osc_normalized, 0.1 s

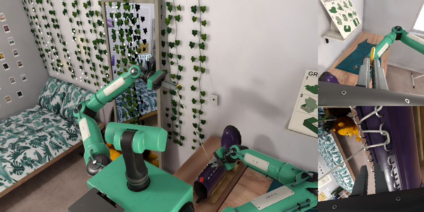R 573 -1 932, 1 69 -72, -12 -72 -68, 13. L 511 175 1384, 21 -94 -26, -98 -20 -6, 6. Base. Camera -308 -469 1903, 63 58 -51, 63 -77 -10

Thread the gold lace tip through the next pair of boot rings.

[-0.005, 0.000, -0.002, -0.003, -0.082, 0.078, 0.77, -0.022, 0.010, 0.145, -0.040, -0.008, 0.014, 1.00, 0.000, 0.000, 0.000]
